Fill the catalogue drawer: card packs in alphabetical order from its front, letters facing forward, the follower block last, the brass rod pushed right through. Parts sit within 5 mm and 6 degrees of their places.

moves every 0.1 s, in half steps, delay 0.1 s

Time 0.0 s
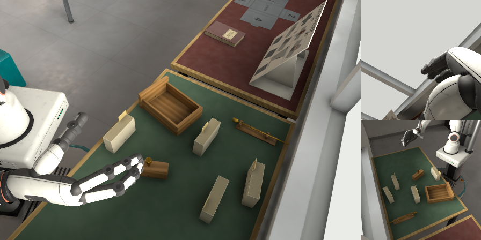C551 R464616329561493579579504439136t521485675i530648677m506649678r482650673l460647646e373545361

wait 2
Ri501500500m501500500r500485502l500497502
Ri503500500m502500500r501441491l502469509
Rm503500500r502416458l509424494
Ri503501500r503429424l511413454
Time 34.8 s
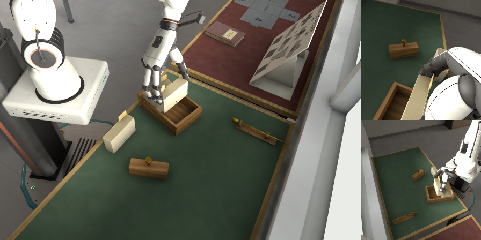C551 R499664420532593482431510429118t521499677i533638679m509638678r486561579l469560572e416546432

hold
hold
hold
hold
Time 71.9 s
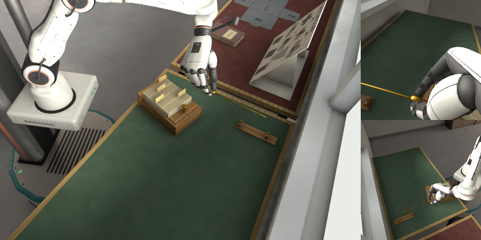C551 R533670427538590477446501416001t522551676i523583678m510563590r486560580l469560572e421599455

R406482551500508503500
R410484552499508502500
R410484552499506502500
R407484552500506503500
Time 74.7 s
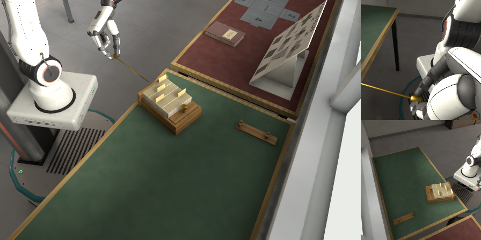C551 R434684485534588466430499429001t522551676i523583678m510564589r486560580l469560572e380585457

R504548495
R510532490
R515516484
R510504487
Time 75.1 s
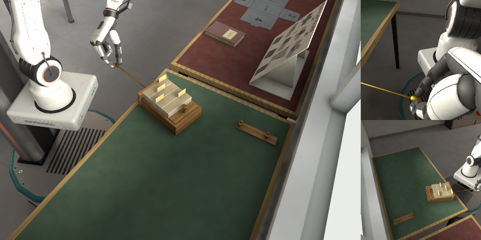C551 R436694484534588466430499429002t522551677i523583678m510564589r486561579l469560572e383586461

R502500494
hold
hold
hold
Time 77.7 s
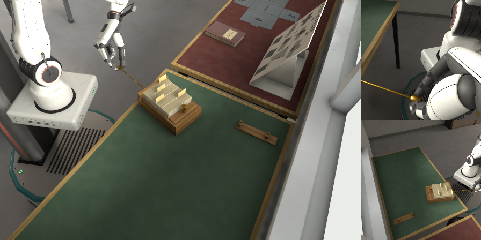C551 R439695481533588466429500430002t523551677i523583678m510564589r486561579l469560572e384586461

R490498507
hold
hold
hold
R500500497500498500500
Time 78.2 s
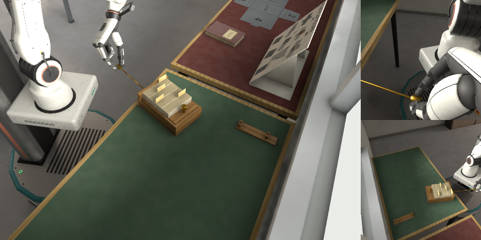C551 R438695483533588467429501430002t523551677i523583678m510564589r486561579l469560572e383586461

R499500494500494500500
hold
hold
hold
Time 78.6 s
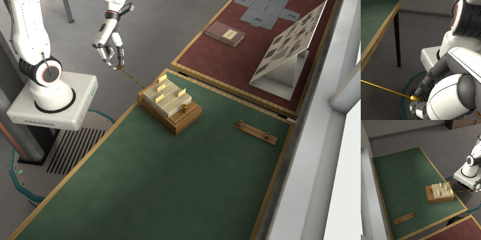C551 R438695482534588468431501428002t523551677i523583678m510564589r486561579l469560572e383586460

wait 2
R502498497
R504498495
R506498492500498500500
R506500492t502518494i502482494
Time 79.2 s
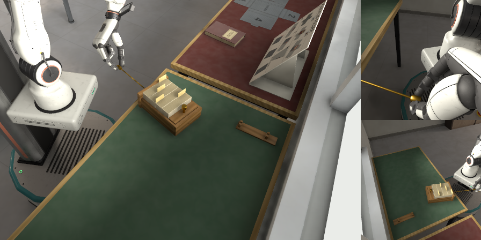C551 R438695482534588468431500428002t523551677i523583678m510564589r486561579l469560572e383586460

R507500490
R507498490
R507498490
R500500500
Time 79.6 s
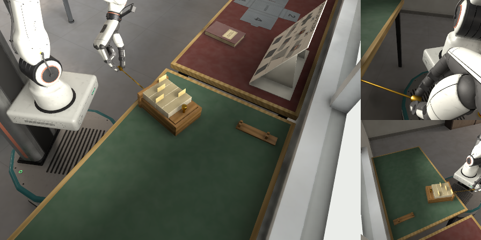C551 R439695481534589468431500428001t522551676i522583678m510564589r486561579l469560572e383586460

R498500503
hold
hold
hold
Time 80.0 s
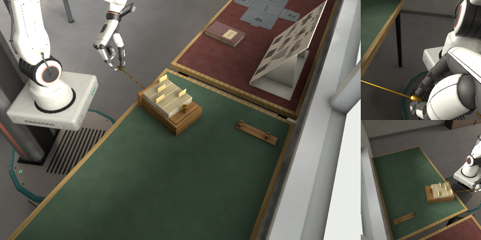C551 R439696481534588468431500427001t522551676i522583678m510564589r486561579l469560572e383586460

hold
R496498502
R491498506498500499500
R488498509
R490498507
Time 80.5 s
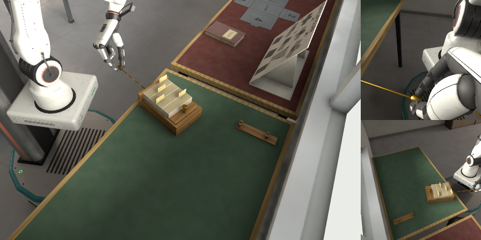C551 R438695482534588468431500427001t522551676i522583678m510564589r486561579l469560572e383586460

R493498502
hold
hold
hold
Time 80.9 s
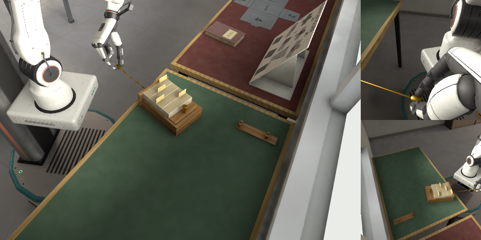C551 R437695483535588467431500427001t522551676i522583678m510564589r486561579l469560572e383586461

hold
R502500497
R505500494498500499500
R506498492
R507498490
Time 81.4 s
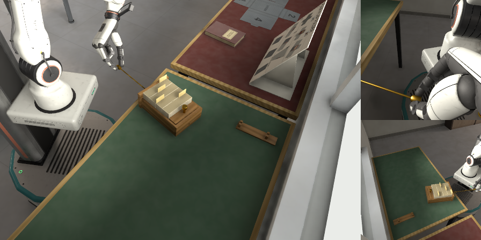C551 R438695482535588467431500427001t522551676i522583678m510564589r486561579l469560572e383586461

R507498490
R507500490
R507498490
R507498490
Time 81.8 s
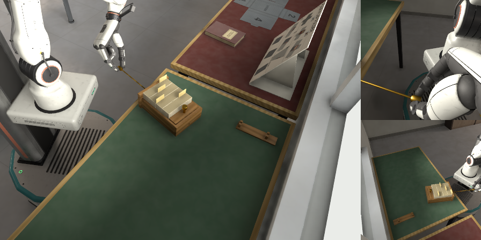C551 R440695480535588467431500427001t522551676i522583678m510564589r486561579l469560572e383586460

R506498492
R506500492
R507500490
R507498490t501518494
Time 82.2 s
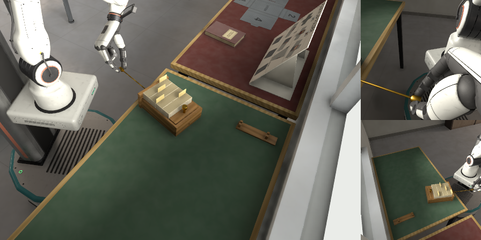C551 R441695479535588467431500427001t522551676i522583678m510564589r486561579l469560572e383586460

R507498490
R506498492
hold
hold
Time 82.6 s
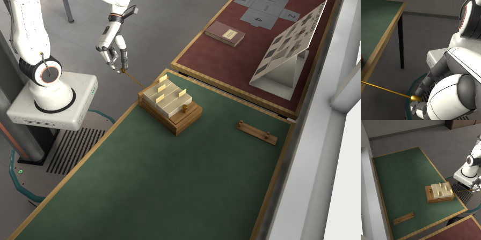C551 R443695477535588467431500428001t522551676i522583678m510564589r486561579l469560572e383586460

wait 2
R515500484500502500500
R531500469
R543500457
R545498454500502497500
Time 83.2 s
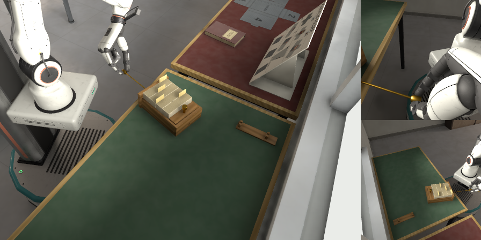C551 R446696474534588467431500428001t522551676i522583678m510564589r486561579l469560572e384586459

R547498455
R548500454498500499500
R546500452
R546498452
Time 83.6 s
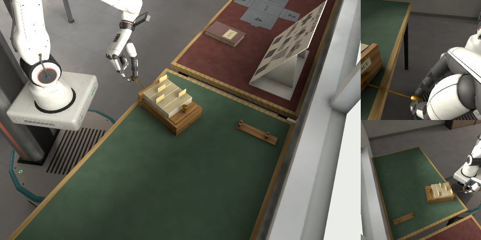C551 R457696464534588466430500429001t521551676i522583678m510564589r486561579l469560572e387586458

R546500452
R546500452
R544500456497500498500
R538498461
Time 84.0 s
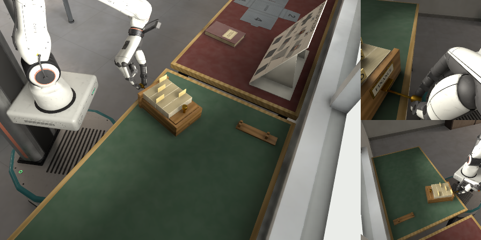C551 R467696454534588466430500429001t521551676i522583678m510564589r486561579l469560572e390586458

R527498471
R517498481
R514500485
R513500487
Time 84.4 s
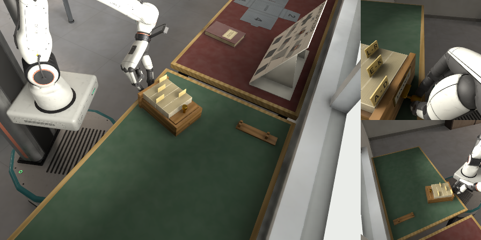C551 R474696447534587465430500429001t521551676i522583678m510564589r486561579l469560572e393587457

R513498487
R511498488
R506500492
hold
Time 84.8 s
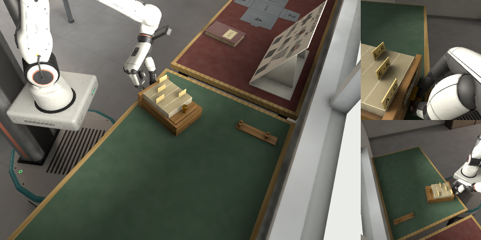C551 R477696444535587465430500429001t521551676i522583678m510564589r486561579l469560572e395587457

hold
R500498497t501509497i501490497
Rt499500500i500499500
R500498497t500499500i500501500
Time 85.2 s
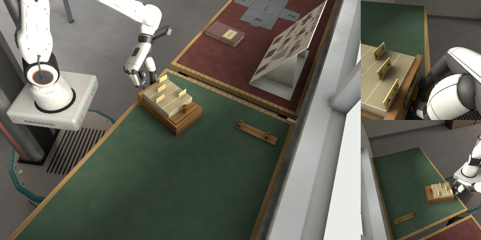C551 R477696444535587465430500429002t521551676i522583678m510564589r486561579l469560572e395587457

Rt500499500i500502500
Rt501498500i500502500
Rt501498500i500503500
Rt501491500i499508500m500498506r500500504l501498504
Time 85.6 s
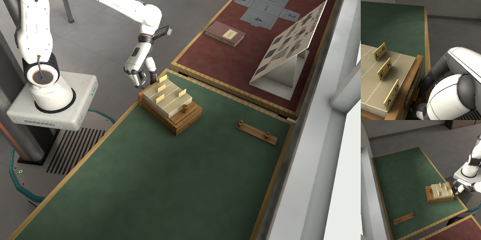C551 R477696444535587465430500429006t521548677i522586679m510564589r486561579l469560572e395587457

R497498500t500487500i499512500m500499506r500498505l500498504
R486492512t500483500i499516500m499498511r500497510l501497508
R472482524t500482500i500517500m499500506l500499505
R466464532t500482500i500517499m499501506r500500505l500500504
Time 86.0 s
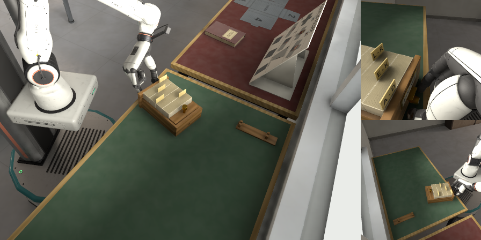C551 R475695446535587465430500429027t521533677i521601679m509562598r486558587l469557579e394587457

R465450533t500482500i500517499m500500503r500500503l501500502
R467434530m500499505r500500503l501500502
R469424527i500506500m500499504l501500502
R472422524r500499502l500500502
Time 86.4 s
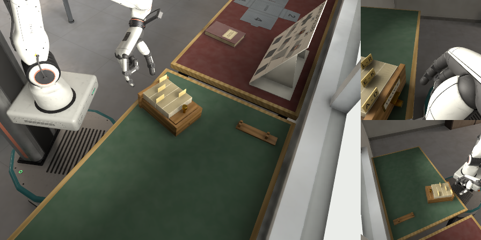C551 R467682453535587465430500428056t521513677i521620678m509562603r486558592l469557582e386585455

R472426524l500499502
R478440519
R485458513r500500501l501499501
R492478507
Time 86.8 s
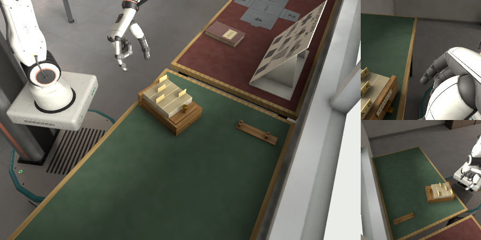C551 R462668458535587466430500428058t521512677i521620678m509562605r486557593l469556584e378584451

hold
R501500498500500500500
hold
hold
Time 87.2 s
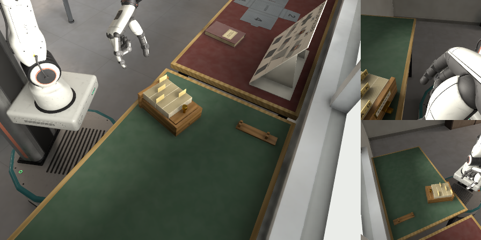C551 R462666459535587466430500428058t521512677i521620678m509562605r486557594l470555584e378584451

hold
hold
hold
hold
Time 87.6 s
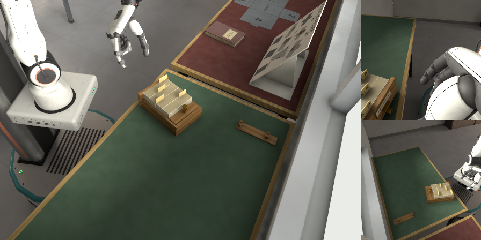C551 R462666459535587466430500428058t521512677i521620678m509562605r486557594l470555585e378584451

hold
hold
hold
hold
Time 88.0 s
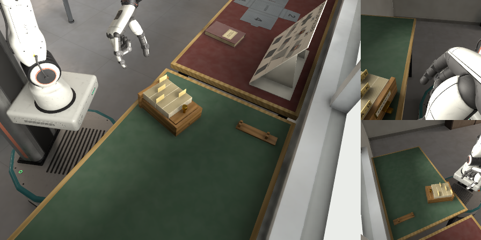C551 R462666459535587466430500428058t521512677i521620678m509562605r486557594l470555584e378584451

done
